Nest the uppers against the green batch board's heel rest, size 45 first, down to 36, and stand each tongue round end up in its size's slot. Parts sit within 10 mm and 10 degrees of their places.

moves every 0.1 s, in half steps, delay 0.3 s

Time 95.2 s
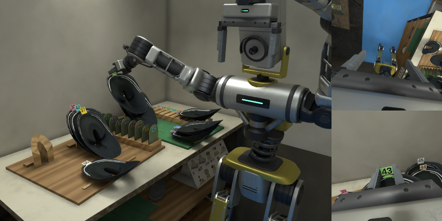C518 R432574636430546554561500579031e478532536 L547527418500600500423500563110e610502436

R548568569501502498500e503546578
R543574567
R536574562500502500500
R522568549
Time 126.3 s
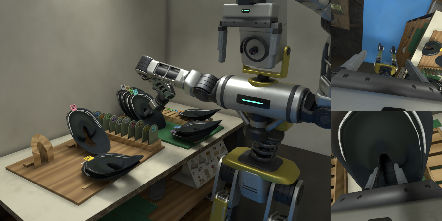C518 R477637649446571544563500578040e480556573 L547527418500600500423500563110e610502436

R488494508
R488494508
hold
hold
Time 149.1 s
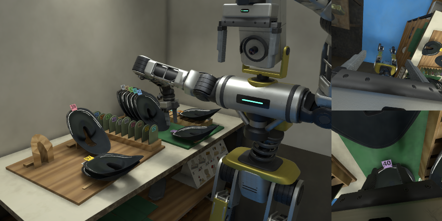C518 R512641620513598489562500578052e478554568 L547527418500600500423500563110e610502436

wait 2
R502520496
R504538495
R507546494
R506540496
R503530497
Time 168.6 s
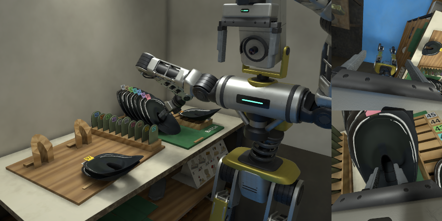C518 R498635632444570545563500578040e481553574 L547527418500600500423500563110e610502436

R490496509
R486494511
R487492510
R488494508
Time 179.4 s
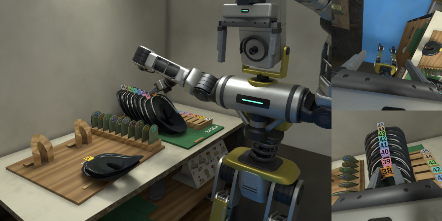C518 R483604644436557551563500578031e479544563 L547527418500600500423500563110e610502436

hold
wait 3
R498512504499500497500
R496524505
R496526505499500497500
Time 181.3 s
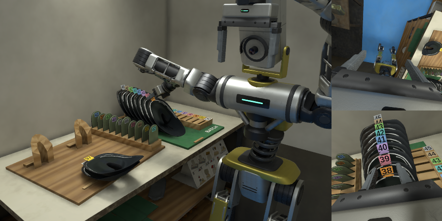C518 R482612645437558552563500577052e479546565 L547527418500600500423500563110e610502436

R523458482
R516466487
R509480493
R503490497
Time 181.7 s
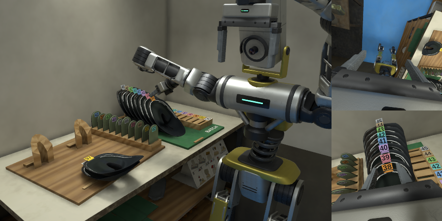C518 R486605641437558552564500577052e478544563 L547527418500600500423500563110e610502436

hold
hold
hold
hold
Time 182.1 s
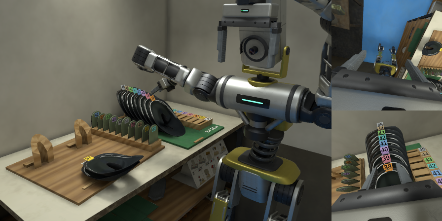C518 R488601640437558552564500577052e478543561 L547527418500600500423500563110e610502436

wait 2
R510516491497500497488e504498506
R521534483495500496500
R530552476496500494500
R537562470494500493500
R544570465492498492500
R546576463493498491500
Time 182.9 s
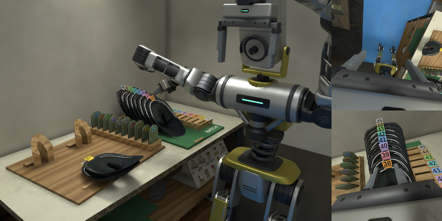C518 R490604638438560551563500577040e479543562 L547527418500600500423500563110e610502436

R544580465493500491500
R538578468492500492500
R524570480494500493500
R507560494
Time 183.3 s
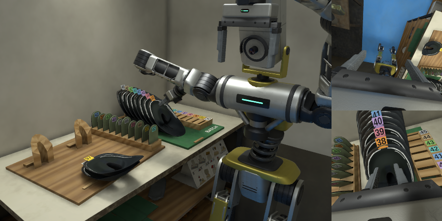C518 R498617632441565548563500578040e479549568 L547527418500600500423500563110e610502436

R497544503499500497500
R493530506
R491514507498500499500
R490504509
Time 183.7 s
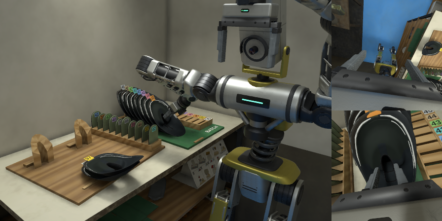C518 R504634627445570545563500578040e481556575 L547527418500600500423500563110e610502436

R490496509
R489494510
R489492510
R490494509
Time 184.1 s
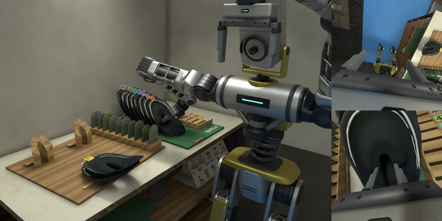C518 R503638628445571544563500578040e482557575 L547527418500600500423500563110e610502436

R487492510
R487494510
R487494510
R490496509
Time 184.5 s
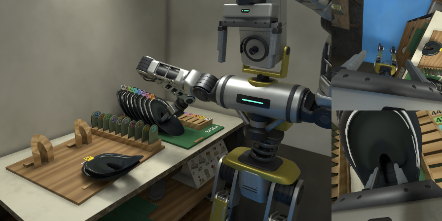C518 R502637629445571544563500578040e481556575 L547527418500600500423500563110e610502436

R487494510
R486492511
hold
R490496509
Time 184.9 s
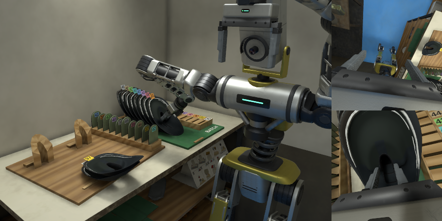C518 R501636629446572544563500578040e481555574 L547527418500600500423500563110e610502436

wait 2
R488496508
hold
R490498509
hold
R490500509
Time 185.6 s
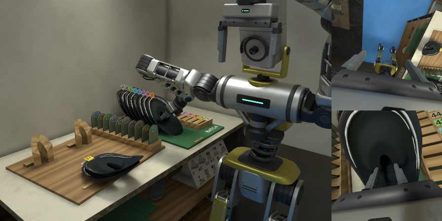C518 R501636630446572544563500578040e481554573 L547527418500600500423500563110e610502436

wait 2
R491500507
R493500506
R494500504
R497500503500500500500
hold
R497500501
R499500502
hold
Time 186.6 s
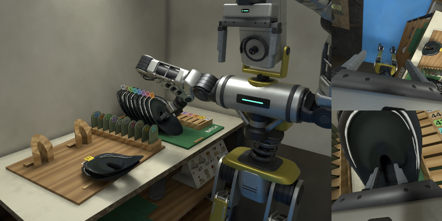C518 R501636630446572544563500578040e481555574 L547527418500600500423500563110e610502436

R500500500
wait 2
R502500501499500497500
R503498499
R501498498500500500500
hold
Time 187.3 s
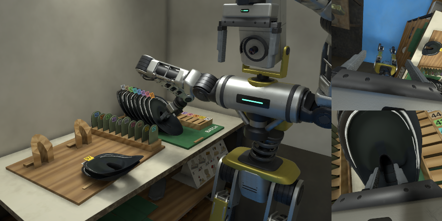C518 R501636630446572544563500578040e481555574 L547527418500600500423500563110e610502436

hold
hold
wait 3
R503498499
hold
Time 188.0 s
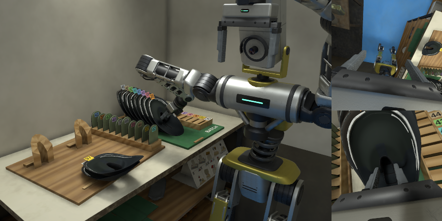C518 R501635630446572544563500578040e481554573 L547527418500600500423500563110e610502436

hold
hold
hold
hold
R501500498
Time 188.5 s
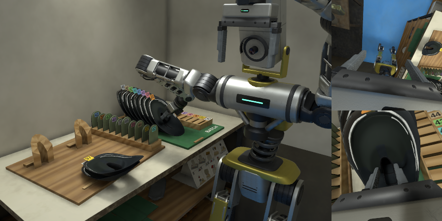C518 R501635629446572544563500578040e481554573 L547527418500600500423500563110e610502436

R503498499
R503498497
R506494496
R514480489
R521464481500500500512
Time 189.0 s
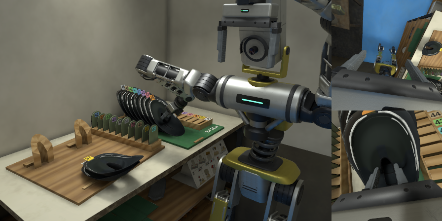C518 R501635629446572544563500578040e481554573 L547527418500600500423500563110e610502436

R527444477
R527432477
R520432485e498480484
R509444493
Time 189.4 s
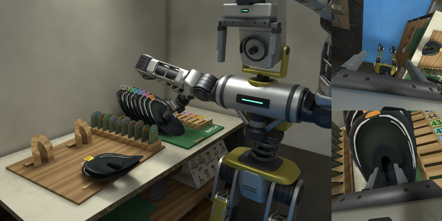C518 R504631627446572544563500578044e480553572 L547527418500600500423500563110e610502436

R501468498
hold
hold
hold
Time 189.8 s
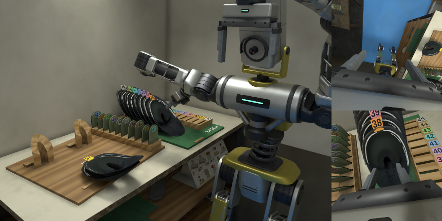C518 R509618624446572544563500578052e479549568 L547527418500600500423500563110e610502436

hold
R500500500 B501500500
B509500497
B523500493
B539500489
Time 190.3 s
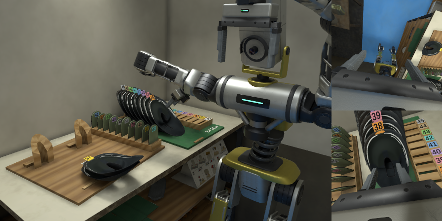C518 R508616623446572544563500578052e479549568 L547527418500600500423500563110e610502436

B550499486
B555499484
B553499485
B545500487
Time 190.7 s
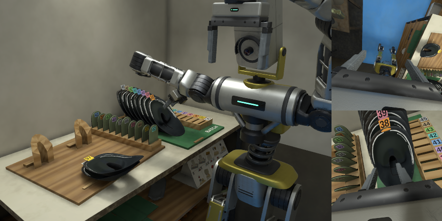C518 R504616617447572545565500576052e475549563 L538527411499600500424500565110e603502429

B531500491
B514500496
B509500501
B518500506
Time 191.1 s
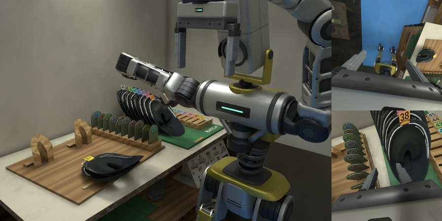C518 R494616604449572547568500573052e463549551 L519527396500600500427500568110e585502411

B535500511
B548500515
B555501516
B555501516
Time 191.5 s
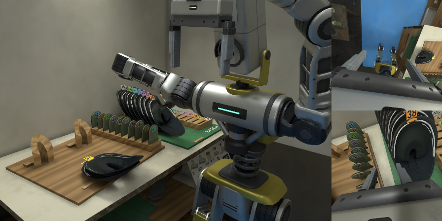C518 R490616599449572546568501574052e458549546 L516526392499600499426500568110e580502406

B548501514
B536500511
B520500506
hold
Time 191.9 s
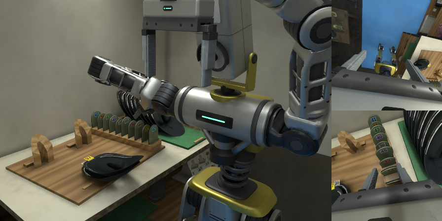C518 R468616577447572544564500577052e440549525 L504527371500600500423500564110e569502390

hold
hold
hold
hold
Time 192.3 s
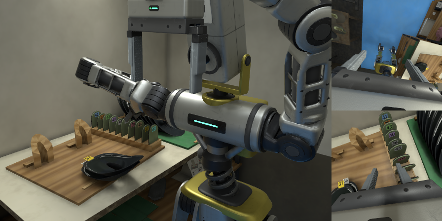C518 R461616570446572544563500578052e432549514 L501527365500600500422500563110e564502383

hold
hold
R481504488494500493500
R460510472489498486500
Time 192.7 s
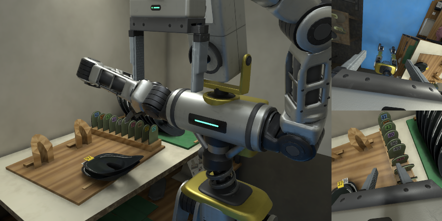C518 R462616570446572543563500578052e433549515 L501527365500600500422500563110e564502383

R444512454485496478500
R437516440482496472500
R434516430479496469500
R437518425479496469500
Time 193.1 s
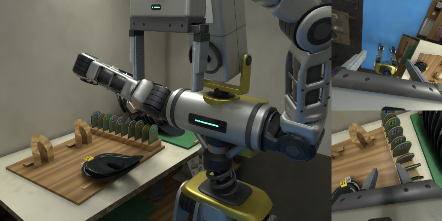C518 R456617566451578539562500578052e431544509 L501527365500600500422500563110e564502383

R439518424479494469500
R440516422476494470500
R438516421476496470500
R440516422477496468500
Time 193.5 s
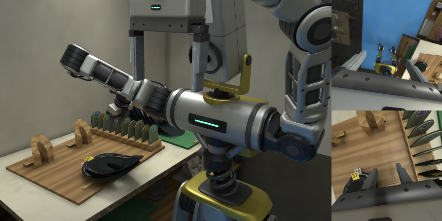C518 R442621551469592525559498580052e430535485 L501527365500600500422500563110e564502383

R441516420477496468500
R446520424478498471500
R458528440482498477500
R471534457487498485500
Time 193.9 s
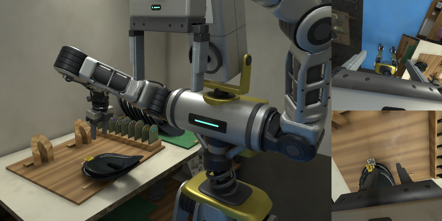C518 R429624534491599508556499583052e431535468 L501527365500600500422500563110e564502383

R484530476492500492500
R494522489495500496500
R497512497
hold
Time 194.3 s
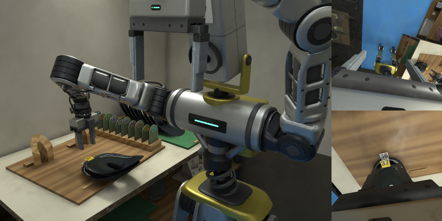C518 R421631522506600496554500584052e430540462 L501527365500600500422500563110e564502383

R500500500
hold
hold
hold
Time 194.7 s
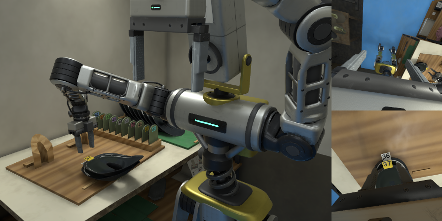C518 R421633521508600495554500584052e429542463 L501527365500600500422500563110e564502383

hold
Re497512492
Re494534480
Re491548474
R500500500e491556474
Re493558477
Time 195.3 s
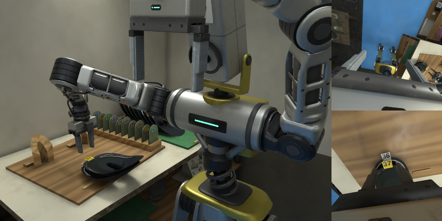C518 R421633521507600495554500584052e428543462 L501527365500600500422500563110e564502383

Re494562478
Re496562483
hold
hold
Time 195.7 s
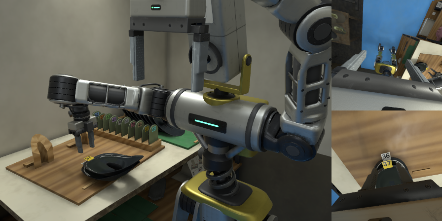C518 R421633521508600495554500584052e427554457 L501527365500600500422500563110e564502383

hold
hold
hold
R503520499502500501500
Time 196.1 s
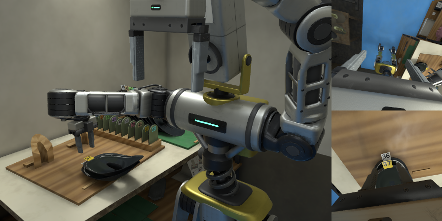C518 R421633521508600495554500584052e426562454 L501527365500600500422500563110e564502383

R503538499501498503500
R503544499
R503540499
R503530499
